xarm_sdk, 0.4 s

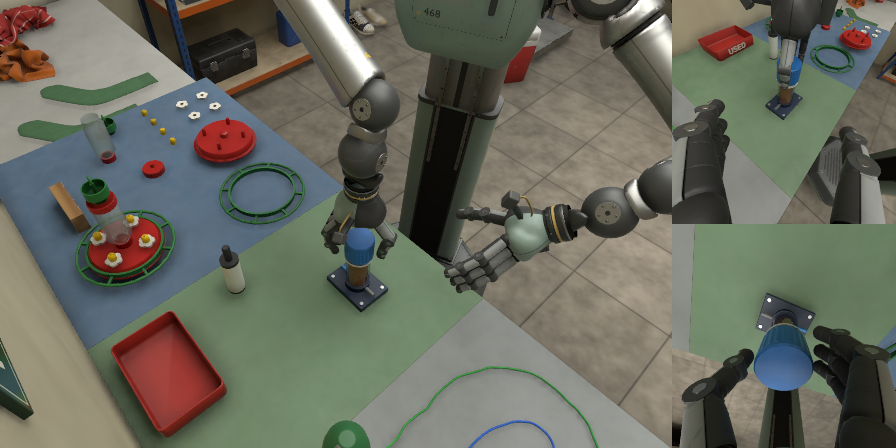R 557 -14 144, -1 1 -100, 8 -100 -1, 70, tips 0 -45 145, 23 41 146, 0 43 147, -23 42 146. L 521 166 206, 19 -80 -58, -97 -24 1, 126, tips 0 76 145, 23 -74 147, 0 -74 147, -23 -74 147. Base. Camera 1077 196 862, -58 -29 -76, -45 89 0
right.set_servo_cartesian([557.0, -13.6, 143.6, -179.3, 0.7, 4.4])
right.set_gripper_position(470)
right.move_thumb(0.0, -44.9, 144.7)
right.move_index(23.0, 41.0, 146.4)
right.move_middle(0.0, 42.6, 146.8)
right.move_ring(-23.0, 41.9, 146.3)
left.set_servo_cartesian([521.1, 166.4, 205.7, 179.2, -54.8, -75.7])
left.set_gripper_position(850)
left.move_thumb(0.0, 75.7, 144.9)
left.move_index(23.0, -74.1, 146.5)
left.move_middle(0.0, -74.1, 146.5)
left.move_ring(-23.0, -74.1, 146.5)
base.move(0.0, 0.0, 0.0)

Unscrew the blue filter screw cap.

right.set_servo_cartesian([557.0, -14.3, 143.8, -180.1, 1.0, -46.9])
right.set_gripper_position(452)
right.move_thumb(0.0, -42.9, 144.7)
right.move_index(23.0, 41.5, 146.5)
right.move_middle(0.0, 41.8, 146.9)
right.move_ring(-23.0, 41.6, 146.4)
left.set_servo_cartesian([521.0, 166.4, 205.8, 179.2, -54.8, -75.8])
